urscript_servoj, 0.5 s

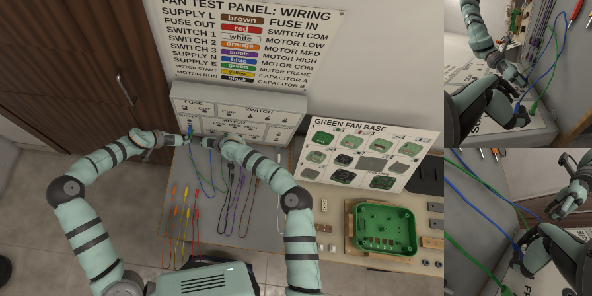R joints 107 21 -105 58 124 -24 -44, 656 100 52, 50 0 -87, 0 100 0, 1, tips 13 30 90, 15 47 92, 6 38 52. L joints 116 67 -128 88 14 29 31, 634 205 104, 54 -14 -83, 0 99 -17, 10, tips 14 -23 91, 14 -56 92, 5 -36 62. Torso joints 176. Base. Camera 223 -11 1146, 35 5 -93, 14 -99 0
servoj([1.8743, 0.3596, -1.8313, 1.0186, 2.1605, -0.4193, -0.7729]) # right
rq_move(253) # right
set_thumb([0.013, 0.030, 0.090]) # right
set_index([0.015, 0.047, 0.092]) # right
set_middle([0.006, 0.038, 0.052]) # right
servoj([2.0247, 1.1670, -2.2344, 1.5374, 0.2503, 0.5081, 0.5365]) # left
rq_move(223) # left
set_thumb([0.014, -0.023, 0.091]) # left
set_index([0.014, -0.056, 0.092]) # left
set_middle([0.005, -0.036, 0.062]) # left
set_torso([0.176])
set_base([0.000, 0.000, 0.0000])

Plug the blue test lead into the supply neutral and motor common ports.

servoj([1.9315, 0.3430, -1.9185, 1.0330, 2.1723, -0.4088, -0.5864]) # right
rq_move(255) # right
set_thumb([0.015, 0.039, 0.085]) # right
set_index([0.017, 0.037, 0.086]) # right
set_middle([0.006, 0.039, 0.052]) # right
rq_move(222) # left
set_thumb([0.014, -0.023, 0.090]) # left
set_index([0.014, -0.055, 0.091]) # left
set_middle([0.006, -0.037, 0.063]) # left
set_base([0.000, 0.000, -0.0002])
